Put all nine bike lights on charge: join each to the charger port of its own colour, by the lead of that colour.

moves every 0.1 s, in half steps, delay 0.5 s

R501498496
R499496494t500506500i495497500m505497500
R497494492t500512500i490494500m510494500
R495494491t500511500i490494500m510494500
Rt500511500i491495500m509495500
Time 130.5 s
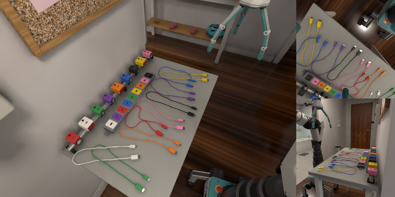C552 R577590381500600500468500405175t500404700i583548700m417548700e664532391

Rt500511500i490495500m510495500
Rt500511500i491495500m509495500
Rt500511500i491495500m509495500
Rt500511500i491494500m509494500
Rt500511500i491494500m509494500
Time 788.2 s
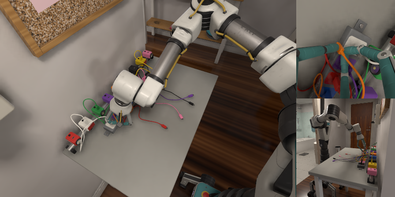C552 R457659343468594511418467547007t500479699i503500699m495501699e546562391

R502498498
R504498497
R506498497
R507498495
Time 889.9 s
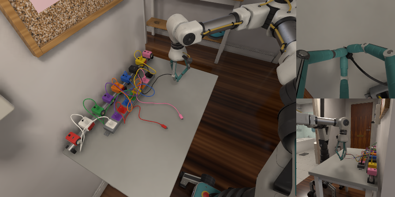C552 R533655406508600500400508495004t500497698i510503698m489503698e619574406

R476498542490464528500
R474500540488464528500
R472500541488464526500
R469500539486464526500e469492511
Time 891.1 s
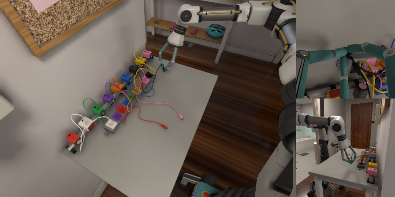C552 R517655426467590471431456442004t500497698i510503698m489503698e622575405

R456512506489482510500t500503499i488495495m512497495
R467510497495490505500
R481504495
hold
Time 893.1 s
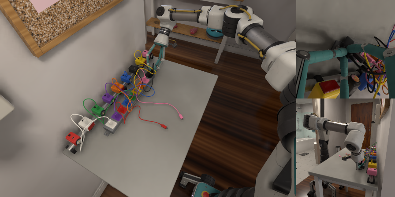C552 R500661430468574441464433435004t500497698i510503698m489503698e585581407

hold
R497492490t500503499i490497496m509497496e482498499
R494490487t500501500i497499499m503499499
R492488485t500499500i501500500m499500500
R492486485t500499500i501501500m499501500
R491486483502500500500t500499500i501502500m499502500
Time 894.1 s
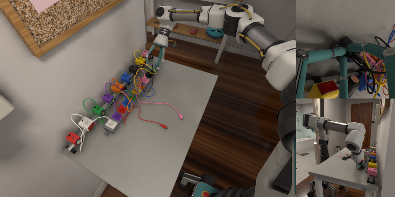C552 R500661429468574442464433435008t500493699i512502698m488502698e585580407

R488488475525500488500i498499500m503498500
R488490475526500486500t500508498i497498500
R488492475528500486500t500510498
R488496475526498486500t500511497m501500500
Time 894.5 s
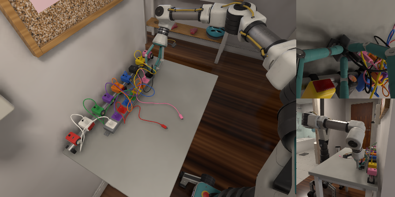C552 R499660428470577444463437432016t500487699i514505698m485505698e586578407

R489498477522498487500t500513497e490480497
R489498481515498492500t500514496
R491498483t500515496
R492498485502500500500t500516496
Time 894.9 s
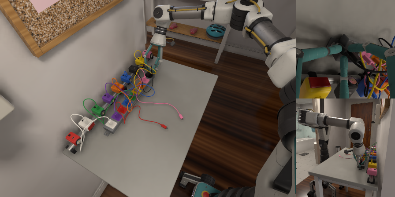C552 R499659427476587457458450424014t500485700i512504698m488503698e591574407

Rt500517495
Rt500518495
Rt500518494i499499499
R493500483t500513495i501501499m499502500
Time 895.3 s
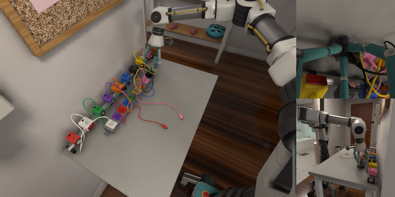C552 R498660427483593468455464418014t500486700i512504698m488503698e591570407

R493500483496498503500t500510495i501503500m498504501
Rt500509496i502504501m498504501
R494498485494498503500t500509497
R494498485t500509498
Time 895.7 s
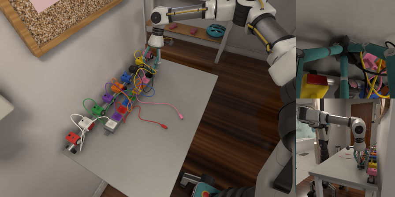C552 R499660427483594470455465418013t500487700i512504698m488504698e591570407

R493498483494500503500t500509498
Rt500509498i500501501
R493498483494500503500t500509498
hold
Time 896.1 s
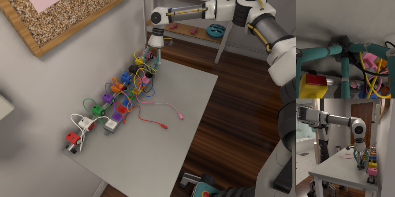C552 R498660427482593469455464418018t500486698i514507699m486507699e591570407

hold
hold
hold
R494502487496498503500
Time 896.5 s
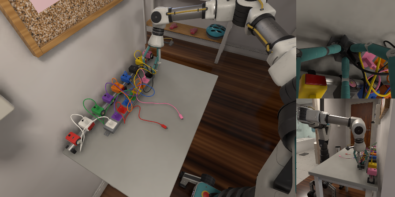C552 R498659426482593467455462419020t500484699i515509699m486508699e591570407

R494504489494498503500
R497506490491498505500
R497506492489500506500
R499508494487500508500
R499506494487500508500
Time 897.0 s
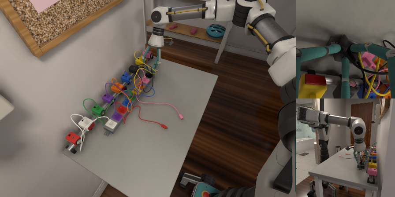C552 R498659426481592466455461419021t500483699i515509700m486508699e591570407

R499506492489498506500
R497504492491498505500t500509498
hold
R496502488m499501501
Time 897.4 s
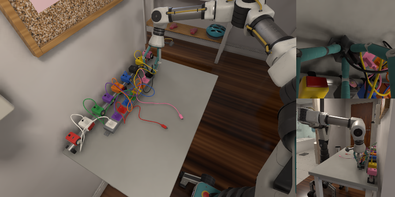C552 R498660427479590462456457421020t500483699i515509700m486508699e591572407

Rt500507499i500498500
hold
Rt500506499
Ri501498499
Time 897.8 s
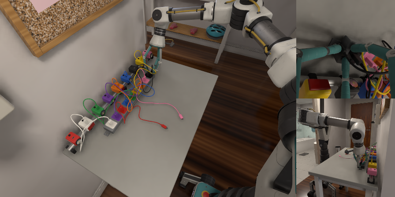C552 R499661427476587457458451423020t500485699i515510700m486508699e590574407

Rt500505498i501497499m498500500
hold
R496500486500500500500t500504499m498500501
R494500487504500497500
R494498487507500495500
R494498485511498494500i500499501
R494498485511498494500t500504499i500500501
R496498486511500492500
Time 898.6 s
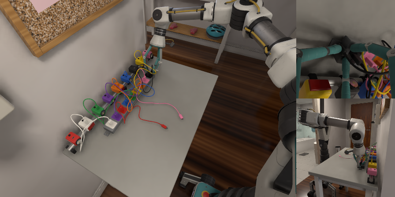C552 R499661427476587457458451424020t500485699i515508699m485509699e590574407

R494498487511500492500t500505499
R496498486509500495500i500501501m499500500
R496498488508500497500
Ri501502501
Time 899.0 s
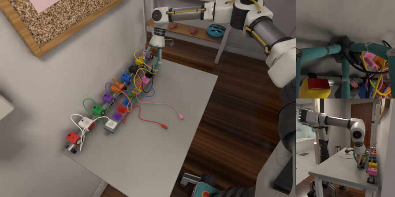C552 R498661427478589460457455422021t500484699i515507699m485509700e590573407

Ri501502501
hold
Ri501502501
Rt500507498
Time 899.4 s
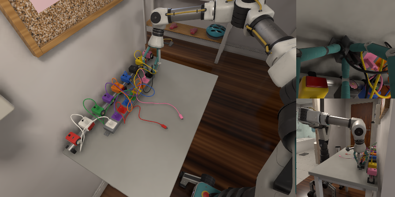C552 R498661426482592467456462419021t500482700i515507699m485508700e591572407

hold
R497500490i502501501
R496498488m499500500
Rt500507498m499500500
Rm500501500
R497496490t500508498
Rm501500500
R497494490t500509498i502501500
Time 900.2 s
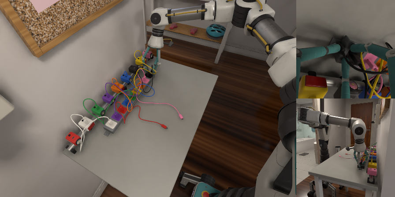C552 R498661426482593468455464418022t500482700i514509700m485508700e591571407

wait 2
Ri499499500
R497494490t500510497
R497492490
Rt500511497
R497492490
R497492490
Rt500511497
hold
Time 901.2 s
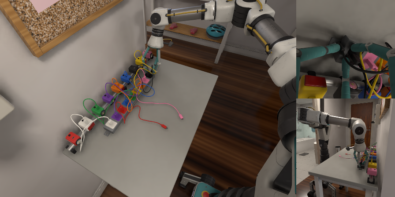C552 R498661426483593468455464418023t500481700i515509700m485509699e591571407

Rt500511497
Rt500511497
hold
hold
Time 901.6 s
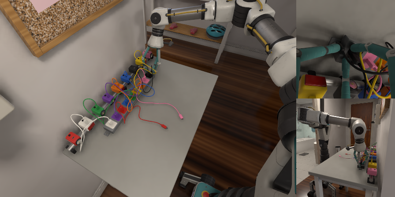C552 R498660426483593469455464418022t500482700i515509700m485509699e591571407

hold
hold
hold
hold
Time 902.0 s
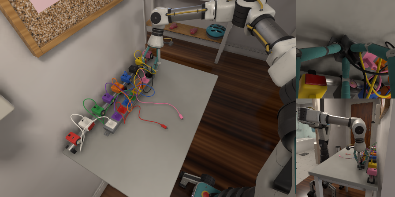C552 R498660426483593469455464418021t500483699i515509700m485509699e591571407

hold
Rt500509498
R496498488
hold
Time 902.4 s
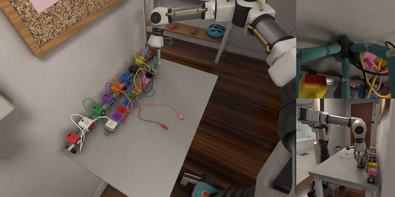C552 R498660426483593469455464418021t500484699i515509700m485509699e591571407

hold
R496500488500498498500t500508499
R496500488502498498500
R496502486504498497500
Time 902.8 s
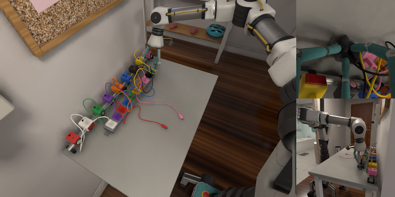C552 R498660426483593469455464418021t500484699i515509700m485509699e591571407

R496504486506500497500t500508498
R496504486506500497500
R494502487506500497500e490496499
Re488498500
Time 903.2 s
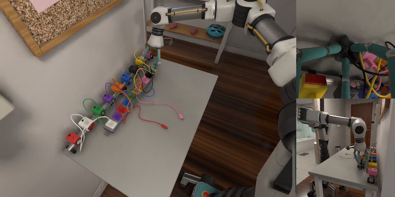C552 R498660426483594469455465418021t500484700i515509700m485509699e591571407

hold
Rt500509497
hold
hold
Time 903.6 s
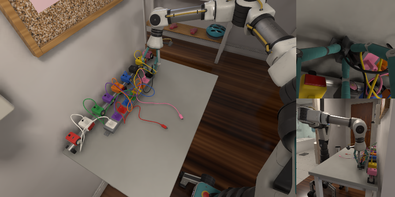C552 R498661426485595472454469417021t500483700i515509700m485509699e591570407

Rt500509497i499500500
hold
hold
hold
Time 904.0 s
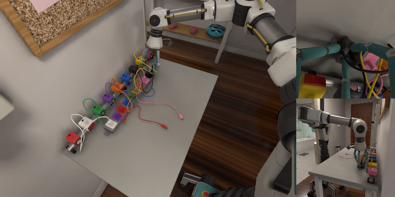C552 R498661426486595474454470416022t500483700i515509700m485509699e590569407

hold
hold
hold
Rm499500500
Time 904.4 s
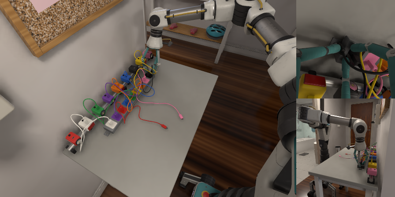C552 R498661426486595474454470416022t500483699i515509700m486509699e590570407

hold
hold
hold
Rt500510497
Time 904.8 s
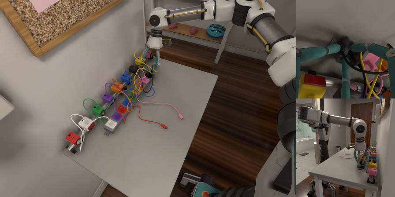C552 R498661426486595474454470416021t500483699i515509700m486509699e590570407

hold
hold
Ri499499499
hold
Ri499499500
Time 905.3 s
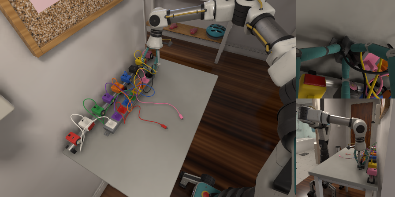C552 R498661426486595474454470416022t500483699i515509700m485509699e590570407

Ri500500501
Rt500505499m501499501
R494496489497500496500t500506498i495497498m505497498
R492492489497500494500t500512496i486492495m514492495
R493492491497498494500t500522492i476486489m524486489
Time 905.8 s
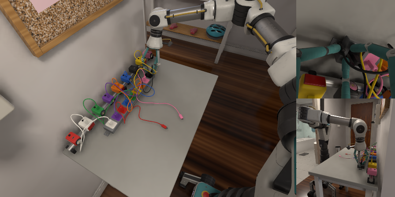C552 R498661426486595474454470416021t500483699i514508699m485509699e590570407

Rt500533486i470483483m531482483
Rt500533486i472485483m529485483
Rt500533486i471484483m529484483
hold
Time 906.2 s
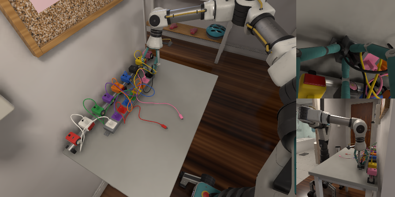C552 R498661426486595473454470416019t500482700i513507699m487508699e590569407

hold
R497494490
hold
hold
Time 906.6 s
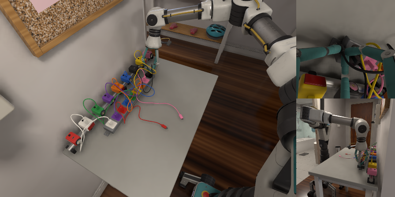C552 R498660426489596473453471417002t500485698i503501695m496501695e588569407

R497494492
R497494494
R499494496m529484483
R500492498t500532487
R502492500
R502492502
R505490503
R505486505
R507484507
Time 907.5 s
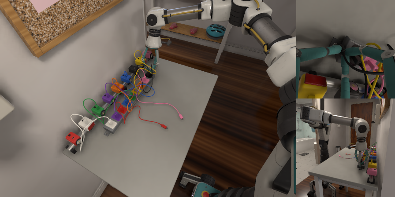C552 R498660427489596473454471416002t500485698i503502695m496502695e587569407

R507486507
hold
hold
hold
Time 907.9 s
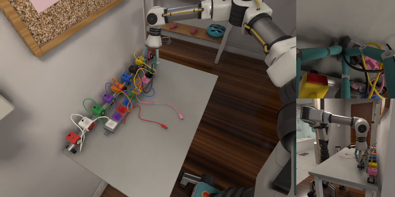C552 R498660427489595472454470416001t500487697i503502695m496502695e588569407

hold
hold
hold
R501496496
